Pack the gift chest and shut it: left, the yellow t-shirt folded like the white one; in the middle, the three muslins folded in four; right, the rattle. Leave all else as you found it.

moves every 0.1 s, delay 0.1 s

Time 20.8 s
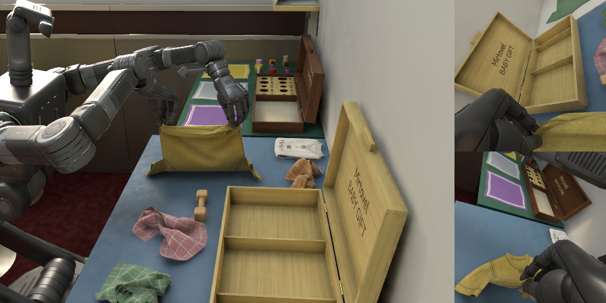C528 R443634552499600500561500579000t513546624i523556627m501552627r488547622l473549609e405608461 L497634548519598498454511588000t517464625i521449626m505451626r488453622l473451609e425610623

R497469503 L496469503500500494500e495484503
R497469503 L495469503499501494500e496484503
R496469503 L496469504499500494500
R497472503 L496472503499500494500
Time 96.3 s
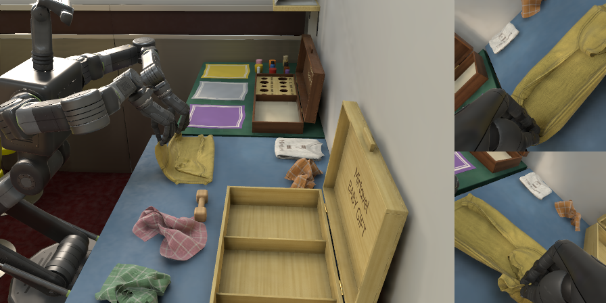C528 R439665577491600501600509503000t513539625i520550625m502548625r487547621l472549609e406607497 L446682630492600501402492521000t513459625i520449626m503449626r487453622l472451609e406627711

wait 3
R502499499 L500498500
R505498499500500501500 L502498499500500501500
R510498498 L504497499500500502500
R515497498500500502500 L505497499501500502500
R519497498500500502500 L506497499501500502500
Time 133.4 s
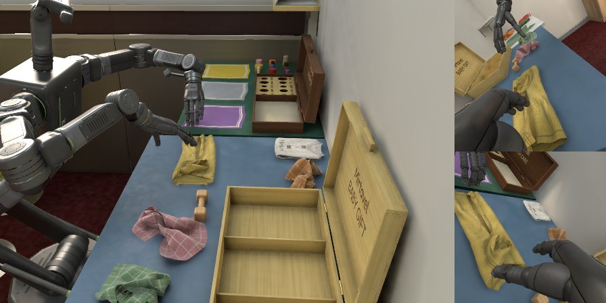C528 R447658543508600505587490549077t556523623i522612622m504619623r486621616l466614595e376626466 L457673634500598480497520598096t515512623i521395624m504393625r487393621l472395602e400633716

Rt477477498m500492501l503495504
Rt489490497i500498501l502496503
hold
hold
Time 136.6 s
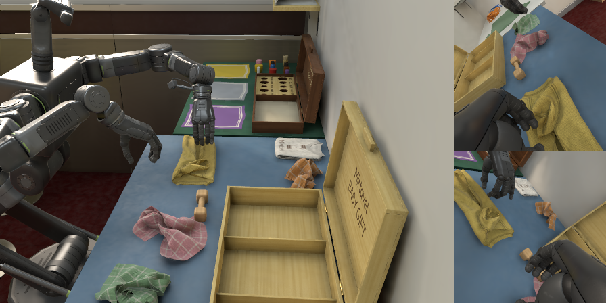C528 R432650517500600500594500534042t515518624i521575625m504575625r488576621l472578609e353626459 L469672584500600500497500600022t515475624i521441625m504436625r488437621l472396602e429625673

R495498492500502500500 L500508484t500496500i500504500m500505500r500504500
R496498494500502500500 L500507488t500496500i500502500m500505500r500504500
R497497496 L500506492t500496500m500505500r500504500
R498498497 L500503495t500496500
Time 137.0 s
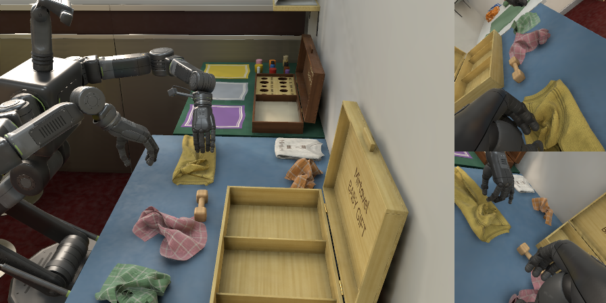C528 R430650514500600500595500531042t515518624i521575625m504575625r488576621l472578609e350626459 L469675578500600500497500600013t515471624i521444625m504442625r488442621l472396602e430627668

L499501497t500496500
Lt500496500
Lt500496500
Lt500496500
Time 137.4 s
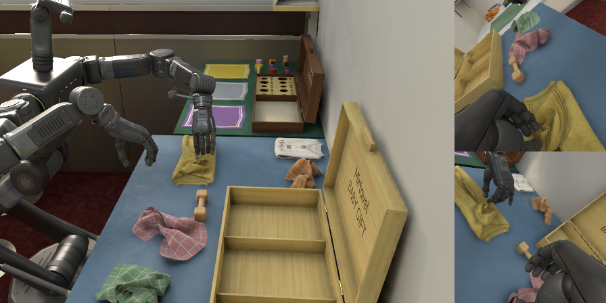C528 R430650514500600500595500531042t515518624i521575625m504575625r488576621l472578609e350626459 L469676577500600500497500600007t515466624i521444625m504444625r488444621l472396602e431627667

Lt500498499i500502500m500501500
Lt500492497i499506498m500503499
R499498502 L499499502t500499500i500501500m500500499l500503502
Lt500494498i500502499m500501499l500507504
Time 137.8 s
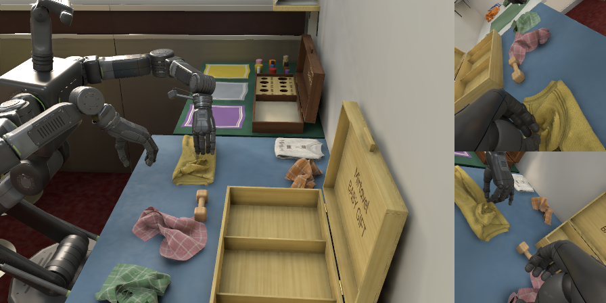C528 R430650514500600500595500531042t515518624i521575625m504575625r488576621l472578609e350626459 L469676577500600500497500600000t515460623i521447624m504446625r488444621l472396602e431627667

L499499502t501489496i500505498m500502499l501511506
Lt502486494i499507497m500504499l501514505
Lt501492497i499504498m500502499l501516503
Lt500502501i500500499m500498501l500516501
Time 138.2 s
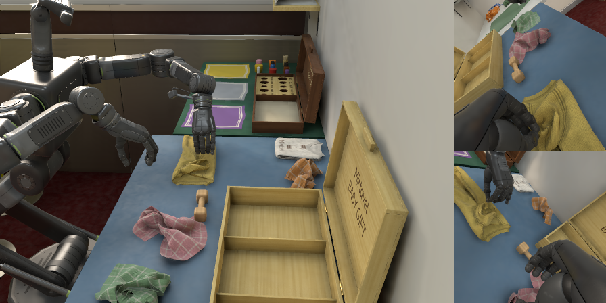C528 R430650514500600500595500531042t515518624i521575625m504575625r488576621l472578609e350626459 L469676577500600500497500600000t515456621i521447624m504448624r488444621l473411609e430627667

Lt500505502i500499500m500497501l500516500
L499501500l500516500
L499505498t501500500i500501500m500499500l500516500
L498508497t501492497i500505499m500502499l500512500
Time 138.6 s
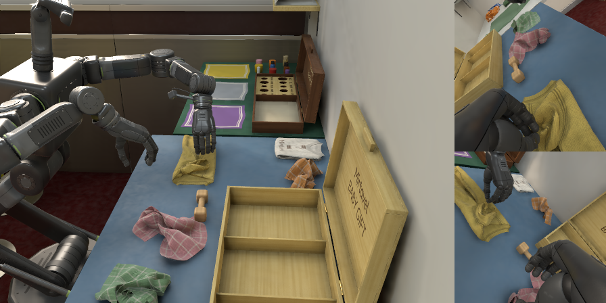C528 R430650514500600500595500531042t515518624i521575625m504575625r488576621l472578609e350626459 L469677577500600500497500600000t515460623i521446624m504445625r488444621l472435609e431628667

R500499501 L498510497t502489496i500506498m500503499e501502496
L499513498
L499513499t500506502i500497501m500497501
L499512500
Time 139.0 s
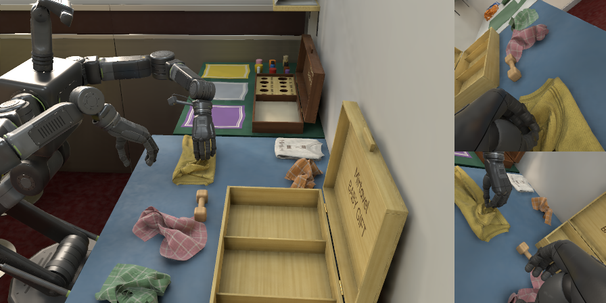C528 R431650514500600500595500531042t515518624i521575625m504575625r488576621l472578609e350626459 L469682575500600500497500600000t515456622i521447624m504448624r488444621l472442609e431629666

L499509500m500497501
L499506501t500502501
L499503501
hold
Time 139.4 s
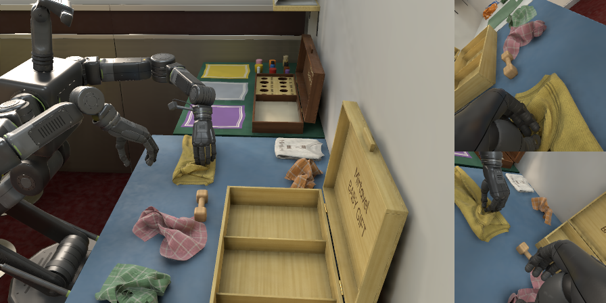C528 R431650514500600500595500531042t515518624i521575625m504575625r488576621l472578609e350626459 L469686575500600500497500600003t515462624i521444625m504444625r488444621l472442609e431632666

hold
hold
L499499500t500506500i500494500m500494500r500494500l500494500
L499499499t500512500i500488500m500489500r500488500l500490500
Lt500516500i500484500m500488500r500484500l498485500
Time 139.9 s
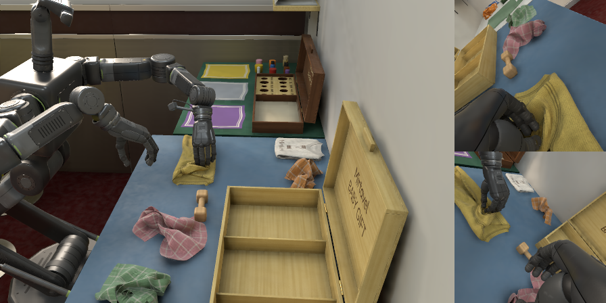C528 R431650514500600500595500531042t515518624i521575625m504575625r488576621l472578609e350626459 L469686575500600500497500600014t515468624i521439625m504438625r488438621l472436609e431632665

L500499499t500517500i500483500m500486500r500483500l500486500
L500499499t500516500i500484500m500485501r500488501l500486500
L499499499t500511500m500487500r500490500l502490500
L499499499m500492500
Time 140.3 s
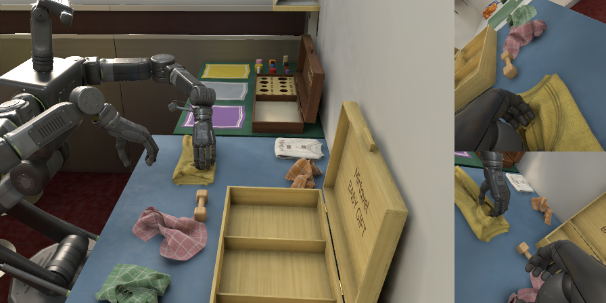C528 R431650514500600500595500531042t515518624i521575625m504575625r488576621l472578609e350626459 L469686574500600500497500600050t515486624i521420625m504422625r488421622l472420610e431632665

L499499499l501496500
L499499499500499499500l500498500
hold
L499498500
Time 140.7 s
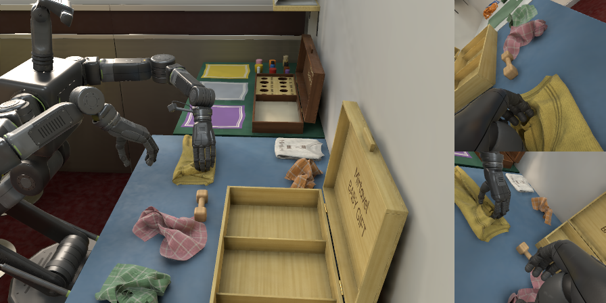C528 R431650514500600500595500531042t515518624i521575625m504575625r488576621l472578609e350626459 L469686573500600500496500600057t515489624i521417625m504417625r488417621l473415609e431632664

L500498500
L500499499
L499499499
L499499499
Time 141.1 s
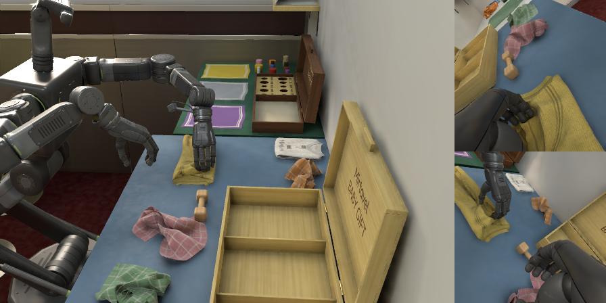C528 R431650514500600500595500531042t515518624i521575625m504575625r488576621l472578609e350626459 L469686573500600500496500600057t515489624i521417625m504417625r488417621l473415609e431632663

L499499499
L499499499
L499499499
hold
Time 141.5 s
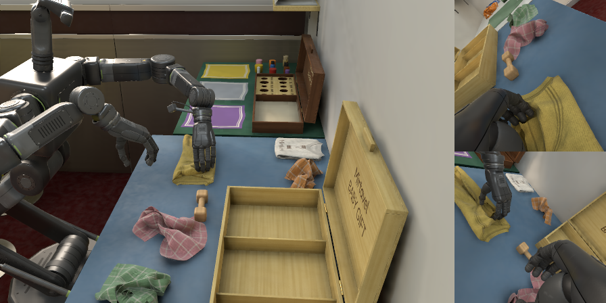C528 R431650514500600500595500531042t515518624i521575625m504575625r488576621l472578609e350626459 L469686572501600500496500600057t515489624i521417625m504417625r488417621l473415609e431632663

hold
hold
L501499500t500505500i500494500m500495500r500494500l500495499
L502499499t500506500m500494500l500494499
L502499499i500495500
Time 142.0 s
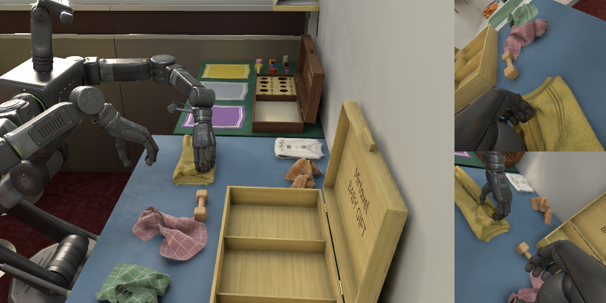C528 R431650514500600500595500531042t515518624i521575625m504575625r488576621l472578609e350626459 L470686572500600500496500600065t515493624i521413625m504413625r488412621l472410609e431632662

L502498499500501500500
L502498499
L502499499
L502499499
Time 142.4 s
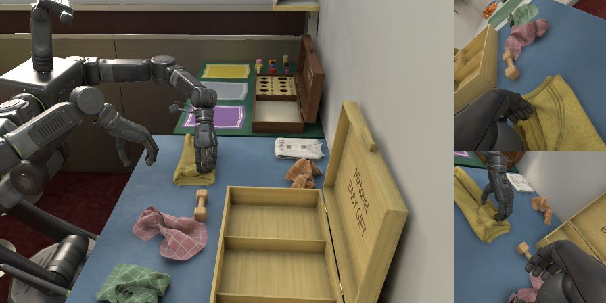C528 R431650514500600500595500531042t515518624i521575625m504575625r488576621l472578609e350626459 L471686571500600500497500600069t515495624i521411625m504411625r488411621l473409608e432632660

L501499499499500500500
hold
L500499501
hold
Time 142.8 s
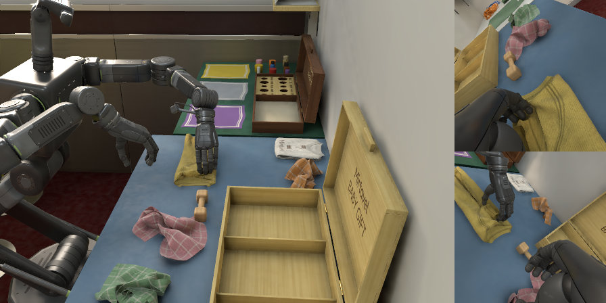C528 R431650514500600500595500531042t515518624i521575625m504575625r488576621l472578609e350626459 L471686570500600500497500600069t515495624i521411625m504411625r488411621l473409608e432633660

hold
hold
L499494500
L499489500
L500482500
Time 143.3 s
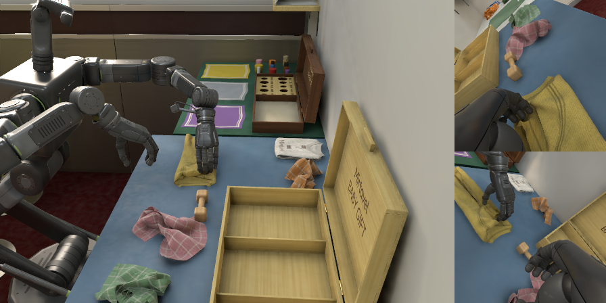C528 R431650514500600500595500531042t515518624i521575625m504575625r488576621l472578609e350626459 L472684570500600500497500600069t515495624i521411625m504411625r488411621l473409608e432632660

L500479501501500501500e500486496
L500477502
L499478505500500500500
L498481512
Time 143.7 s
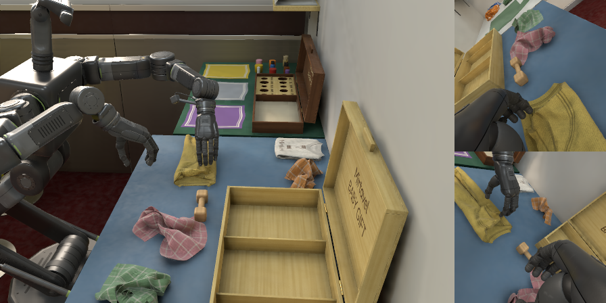C528 R430650514500600500595500531042t515518624i521575625m504575625r488576621l472578609e350626459 L472676571500600500497500600069t515495624i521411625m504411625r488411621l473409608e432627660

L497482519
L496484526
L495485531
L494488536e493493530
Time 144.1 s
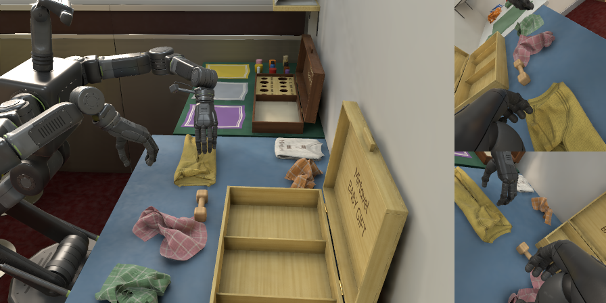C528 R431650514500600500595500531042t515518624i521575625m504575625r488576621l472578609e350626459 L470669580500600500497500600069t515495624i521411625m504411625r488411621l473409608e430624669

L494489537e491493531
L494492537e491497529
L495495536e490500528
R499499501 L495497534
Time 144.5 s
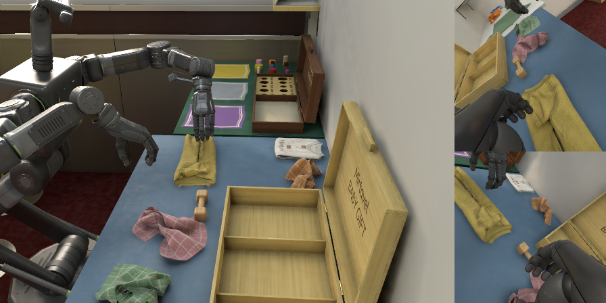C528 R430650514500600500595500531042t515518624i521575625m504575625r488576621l472578609e350626459 L468666595500600500497500600069t515495624i521411625m504411625r488411621l473409608e426623682

L496499532
L496500530
L496501530
L496503531
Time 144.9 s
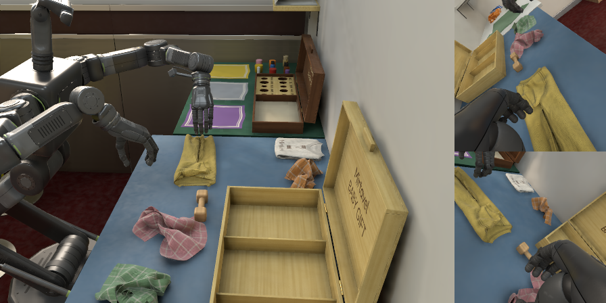C528 R430650514500600500595500531042t515518624i521575625m504575625r488576621l472578609e350626459 L467666608500600500497500600069t515495624i521411625m504411625r488411621l473409608e421624692

L497505531500501500500e488502520
L497505531
L497506530
L497507526500501501500
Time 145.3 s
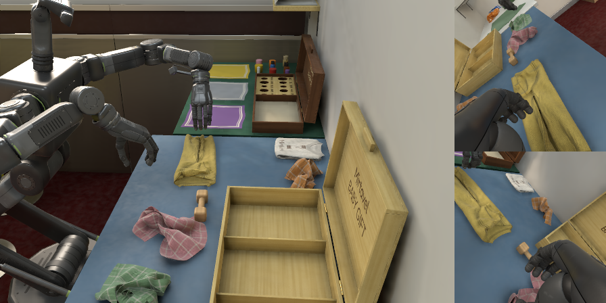C528 R430650514500600500595500531042t515518624i521575625m504575625r488576621l472578609e350626459 L466669619500600500498500600069t515495624i521411625m504411625r488411621l473409608e417625699

L498508523
L498506517
L499504512
hold
